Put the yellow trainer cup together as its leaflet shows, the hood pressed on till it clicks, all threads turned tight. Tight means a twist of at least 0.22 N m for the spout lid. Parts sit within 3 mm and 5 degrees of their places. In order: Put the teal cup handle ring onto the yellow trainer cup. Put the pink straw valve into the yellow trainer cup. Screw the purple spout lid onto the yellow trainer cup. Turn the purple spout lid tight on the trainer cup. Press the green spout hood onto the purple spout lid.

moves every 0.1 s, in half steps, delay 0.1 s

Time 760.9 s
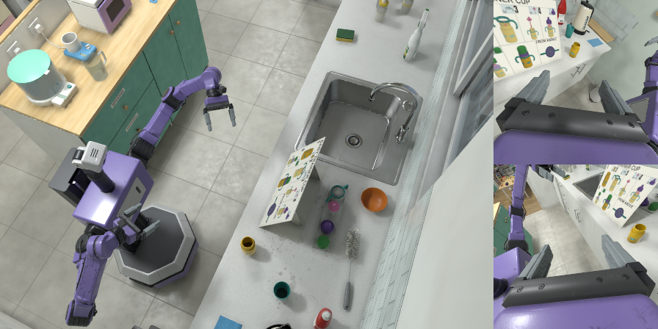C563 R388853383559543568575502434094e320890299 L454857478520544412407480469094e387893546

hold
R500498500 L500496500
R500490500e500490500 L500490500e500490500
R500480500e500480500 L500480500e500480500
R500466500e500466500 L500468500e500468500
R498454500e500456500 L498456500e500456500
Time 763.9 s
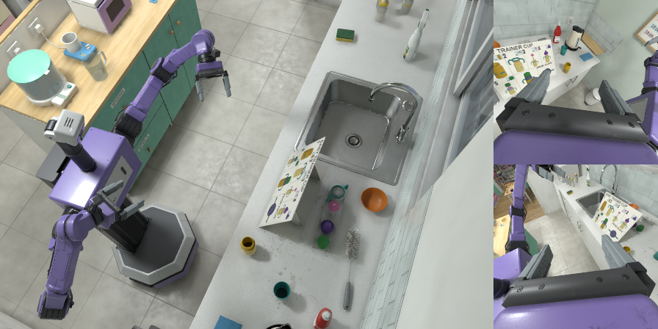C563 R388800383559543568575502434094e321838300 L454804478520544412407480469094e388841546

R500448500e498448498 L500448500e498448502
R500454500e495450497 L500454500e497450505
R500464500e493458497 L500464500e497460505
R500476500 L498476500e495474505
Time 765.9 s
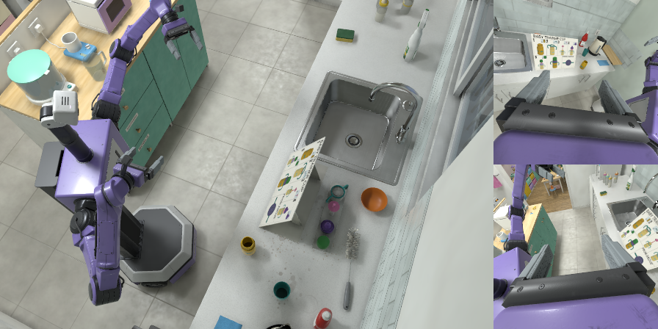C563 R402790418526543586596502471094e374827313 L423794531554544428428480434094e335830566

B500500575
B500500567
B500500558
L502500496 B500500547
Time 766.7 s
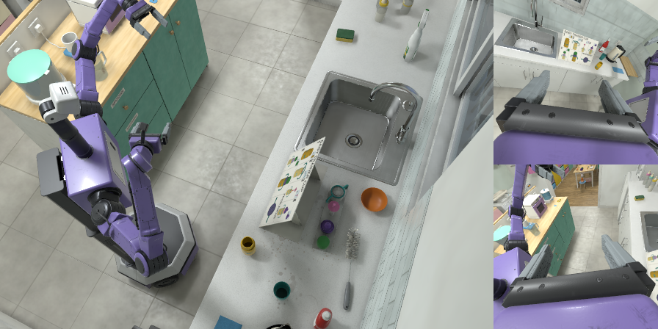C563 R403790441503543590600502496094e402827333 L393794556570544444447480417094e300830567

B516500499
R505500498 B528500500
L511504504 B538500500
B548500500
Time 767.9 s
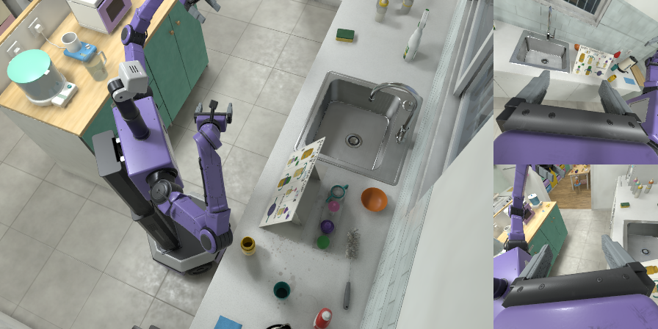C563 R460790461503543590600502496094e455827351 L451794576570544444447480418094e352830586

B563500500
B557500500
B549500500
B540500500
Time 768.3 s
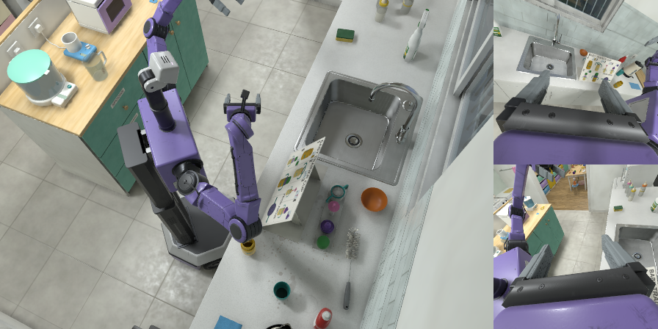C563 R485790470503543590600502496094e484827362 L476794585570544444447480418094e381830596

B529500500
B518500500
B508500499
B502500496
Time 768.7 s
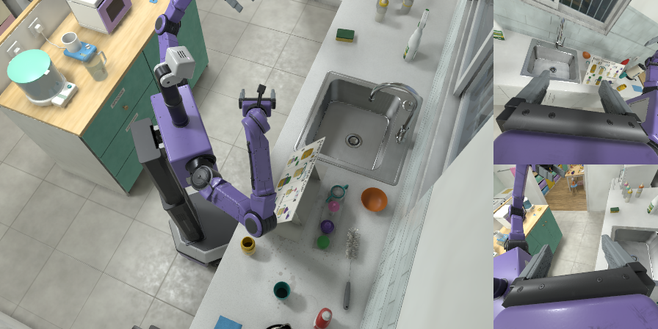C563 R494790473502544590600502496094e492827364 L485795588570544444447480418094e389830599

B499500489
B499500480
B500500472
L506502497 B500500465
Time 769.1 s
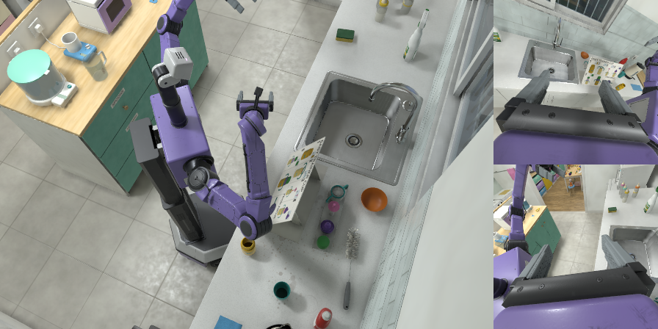C563 R492790469506543590600501493094e489827362 L487794585568544442444480419094e393830599

B500500458
R499500497 L502500496 B500500450
B500500444
B500500438
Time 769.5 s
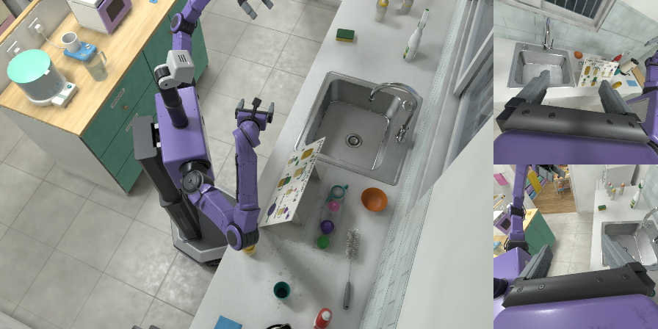C563 R493790458517543588598502480094e477827353 L502794573561544434435480427094e408830600

R501500498 B500500433
L502500499 B500500427
B500500422
R498500498 B500500418
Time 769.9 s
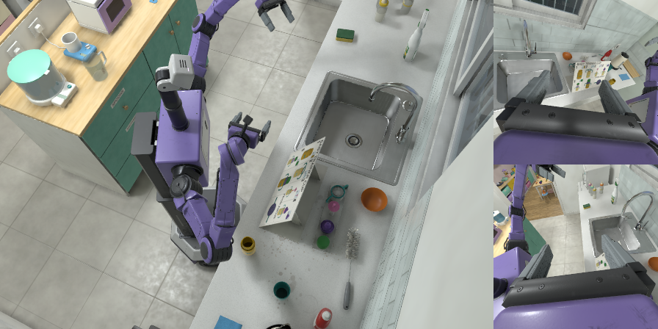C563 R489790439536543583591502460094e449827339 L524794549545544422420480443094e440829595

L498498498 B500500415
B500500412
B500500410
L500500498 B500500409
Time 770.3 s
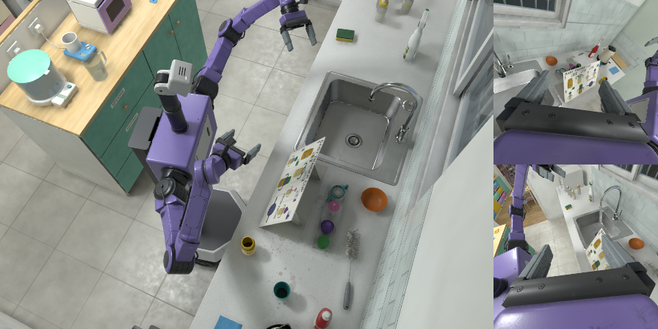C563 R482790422552543573581502441094e425827333 L539794522527544414410480461094e463829586

B500500408
B500500408
B500500409
B500500411
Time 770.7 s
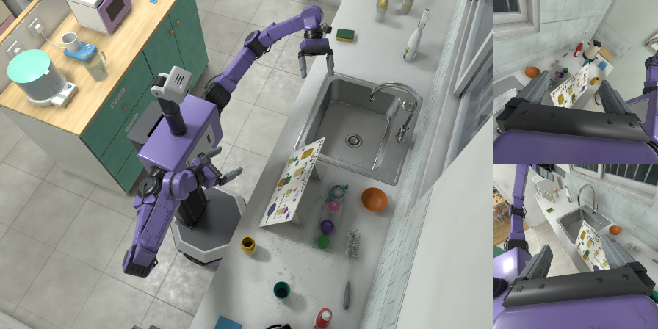C563 R468790403569543558564502423094e391827332 L549794486505544410403480485094e491829567

B500500413
B500500416
B500500419
B500500423
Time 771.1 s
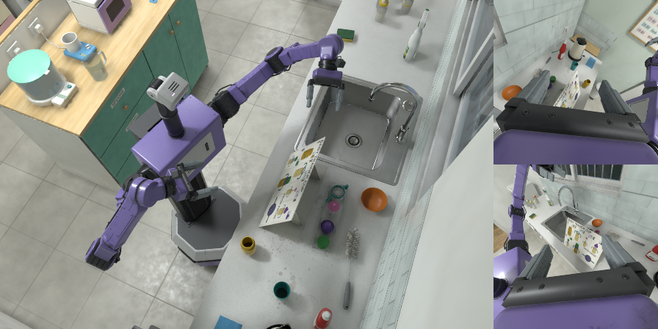C563 R452790390581543540543502410094e360827339 L550794451483544412402480508094e513829543

L500498503 B500500428
B500500434
B500500440
B500500446
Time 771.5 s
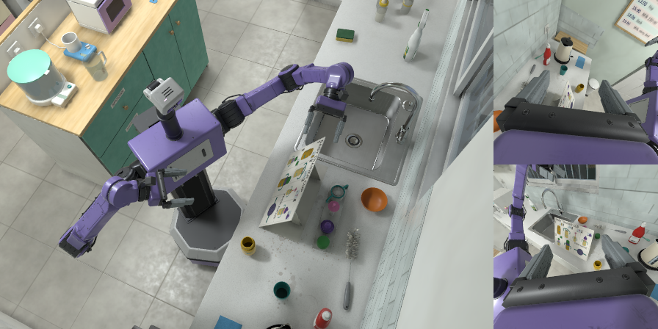C563 R436790382587543523525502403094e335827350 L544794422466544417406480527094e527829519

B500500453
L500500503 B500500460
B500500468
R502500501 B500500475
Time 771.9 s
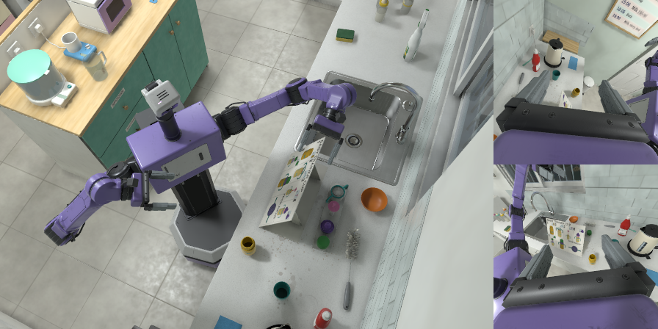C563 R425790378589543512512502401094e320827361 L538794405456544422410480539094e533829502

L503500502 B500500483
R504500501 L502500504 B500500491
hold
hold
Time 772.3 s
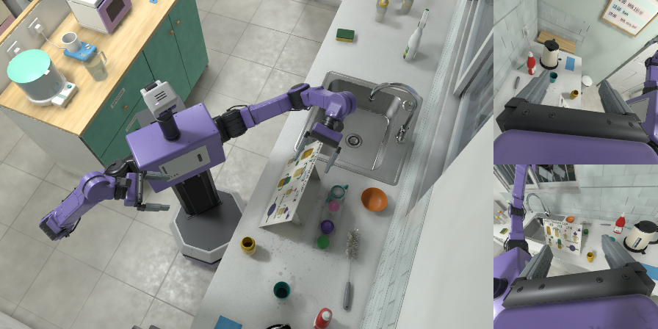C563 R422790377590543508508502400094e315827365 L535794400453544424412480543094e535829495

L502500501
hold
hold
hold
L498502499
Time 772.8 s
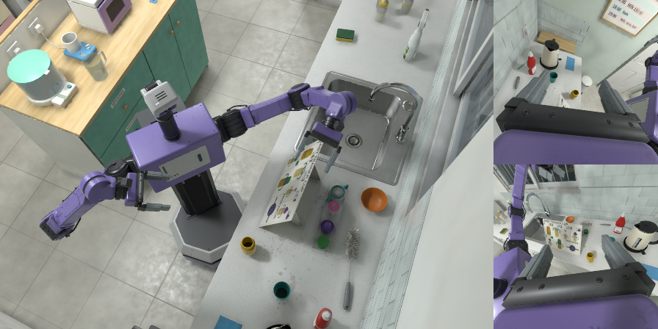C563 R422790377590543508508502400094e315827365 L535794400453544423412480543094e535830495

L499508492501502498500
L498522479505502496500
L498542462510504493500
L496564443517506490500e499476477
L497586432522508486500e498468472
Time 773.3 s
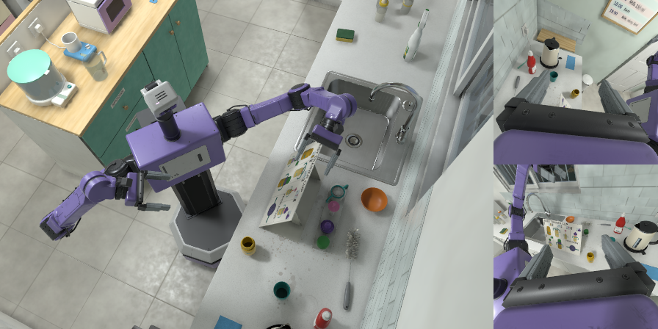C563 R422790378590543508508502400094e315827365 L535798397453547425412481543094e535828493

L499606426526510481500e495460469
L505626427530510479500e493456465
L515642434533510475500e491452461
L527654448537508472500e486448461
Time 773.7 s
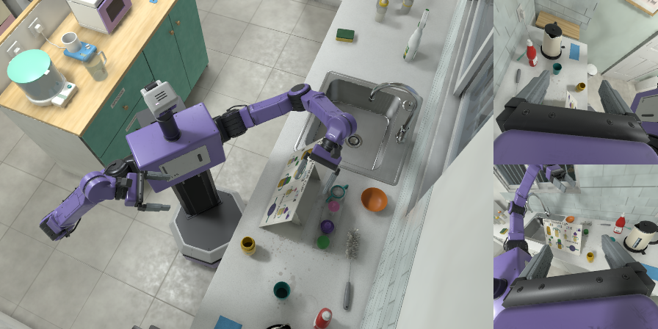C563 R422790377590543508508502400094e315827365 L535811387454559434413482545094e535824490

L542660466537506470500e484446461
L557660486538504468500e478442465
L572654510539502466500e476444468
L587640533539500466500e474444471
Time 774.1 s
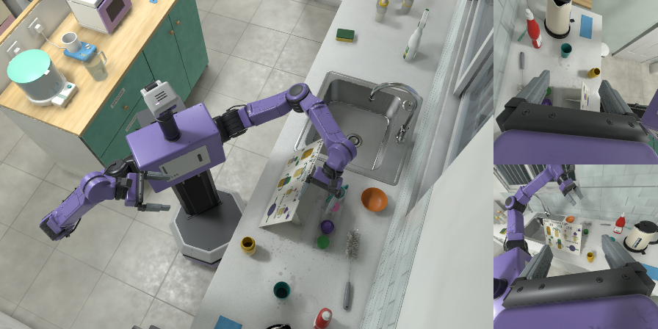C563 R422790377590543508508502400094e315827365 L541838380463579451412487546094e532814482

L596624554537498465500e473448476
L600602570533496467500e471450482
L599582578531496471500e471454486
L590560580529496474500e474460489
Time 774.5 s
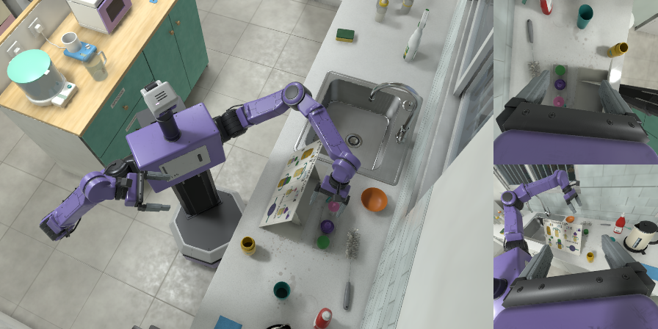C563 R422790377590543508508502400094e315827365 L553856386475591465410492544094e529808480

L580542574524496478500e477466491
L563528563518496481500e480472493
L545518547514496488500e486480495
L526508529509498491500
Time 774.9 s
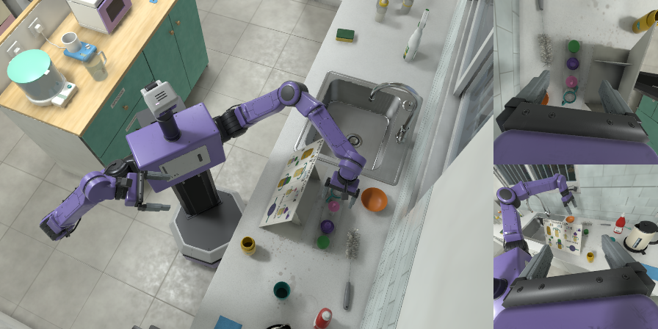C563 R422790378590543508508502400094e315827365 L567864398489597478409499541094e525802478

hold
hold
L502500501
hold
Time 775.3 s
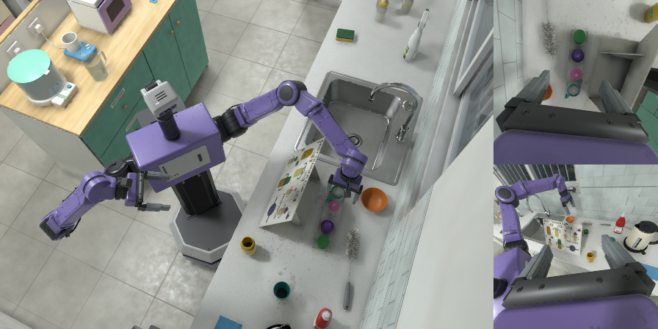C563 R422790378590543508508502400094e315827365 L570865401492598481409500540094e524801478

hold
R510514493500502500500 L503508507
R524532483498506499500 L502518514
R544562470500510497500 L506534526500498500500
R559584459498514496500 L509548536500498500497
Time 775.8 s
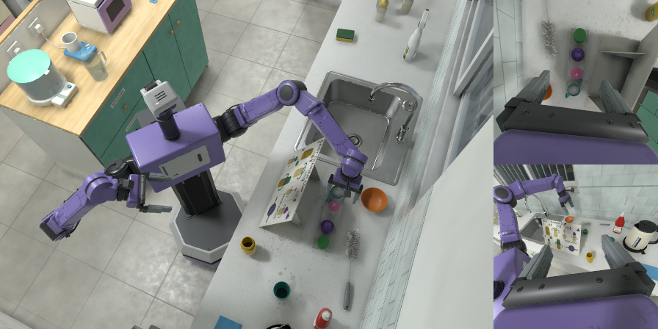C563 R424793376590543507507501400094e315827365 L570866402492598481409500540094e524801479

R571604453498518496500 L512560548
R576614449496520495500 L515570558500498500496
R578620450497522493500e511534485 L516576563
R575624453497522493500e516534482 L516580563503498500500e508524540
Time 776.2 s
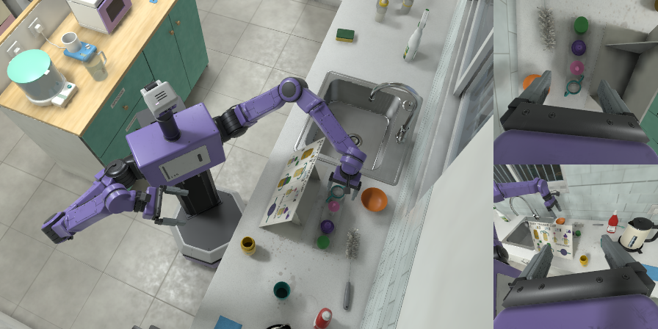C563 R436810368591541497496500400094e315832363 L572877411492598481408500539089e527805486

R575626458497524493500e524534478 L516580563503498500500e507520532
R574628459497524493500e530532475 L514582562503498500497e500508520
R572632465496526492500e537536472 L514584559e501508516
R567634472496526492500e545542468 L514586557500496500500e503510510
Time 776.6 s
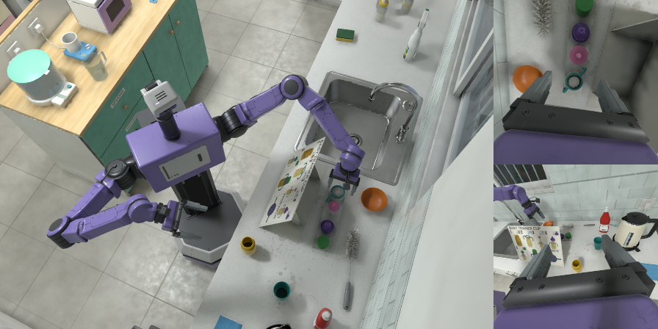C563 R448830361591538484483499401094e319837360 L575889420492598482408500538086e527808490

R563638481496528492500e553552467 L513590551e506510499
R560638489496530492500e563566467 L510590544501496498497e507506487
R554640497496532492500e572580468 L507586535e512512484
R550640506495532489500e580596474 L505576523e515518486
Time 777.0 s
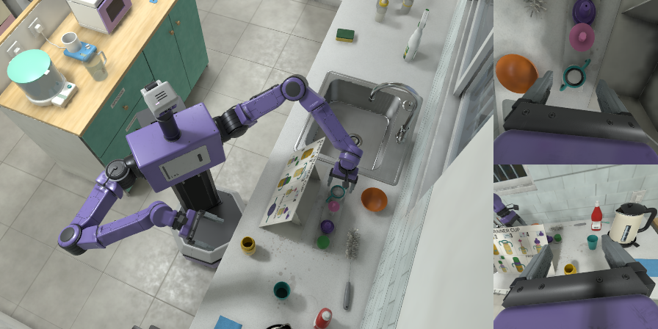C563 R456848359589535472471498404094e325843356 L576901427493598481407500537083e528809491

R540640519495534489500e583610483 L504562515
R531638532495536489500e583620493 L501546508500498500500
R519636548495536489500e585628509 L502528504
R510630561495534489500e587608513
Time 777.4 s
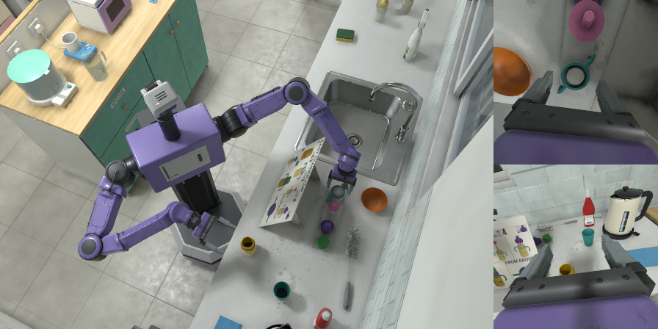C563 R462870361585530456455498411094e337858353 L577911429493598482407500536083e530812489

R504620567497530490500e598538497
R501610564496526492500e609488485
R499606563497524493500e620476488
R498612565496524495500e621510506
